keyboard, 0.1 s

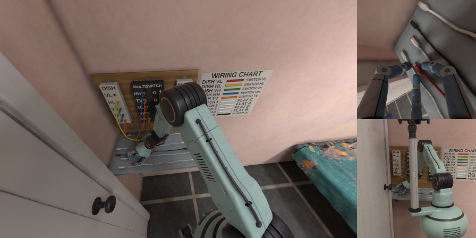R -269 671 354, -68 70 -20, 67 71 20, 25, tips 0 -20 146, 18 11 146, -18 10 147. Base. Head -25 43. Camera 1544, 0 69 73, 100 0 0

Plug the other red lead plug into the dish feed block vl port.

> f3 s1 x1
